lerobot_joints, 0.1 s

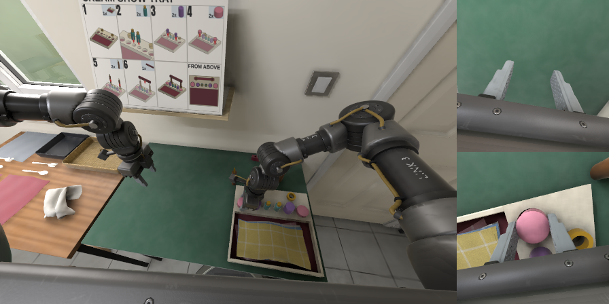R joints 87 13 -118 116 -51 -18 102, 394 -44 824, 3 24 -97, 99 -11 0, 44. L joints 108 48 -117 126 -72 2 69, 424 322 952, 0 0 -100, 99 -10 0, 55. Torso joints 750. Base. Head 3 49. Camera 128 4 1443, 66 3 -75, 5 -100 0
{"right_j1.pos": 86.8, "right_j2.pos": 13.1, "right_j3.pos": -117.7, "right_j4.pos": 115.7, "right_j5.pos": -50.9, "right_j6.pos": -18.3, "right_j7.pos": 102.1, "right_grip.pos": 40, "left_j1.pos": 108.3, "left_j2.pos": 48.4, "left_j3.pos": -117.3, "left_j4.pos": 126.0, "left_j5.pos": -72.3, "left_j6.pos": 2.1, "left_j7.pos": 69.1, "left_grip.pos": 50, "t1.pos": 750.0, "forward.pos": 0.0, "left.pos": 0.0, "turn_left.pos": 0.0, "pan.pos": 2.9, "tilt.pos": 48.6}

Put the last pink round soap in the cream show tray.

{"right_j1.pos": 86.7, "right_j2.pos": 13.0, "right_j3.pos": -117.7, "right_j4.pos": 116.0, "right_j5.pos": -51.0, "right_j6.pos": -18.8, "right_j7.pos": 102.9, "right_grip.pos": 53, "left_j1.pos": 108.4, "left_j2.pos": 48.5, "left_j3.pos": -117.3, "left_j4.pos": 126.1, "left_j5.pos": -72.4, "left_j6.pos": 2.2, "left_j7.pos": 69.2, "left_grip.pos": 50, "t1.pos": 749.7, "forward.pos": 0.0, "left.pos": 0.0, "turn_left.pos": 0.0, "pan.pos": 2.9, "tilt.pos": 48.6}
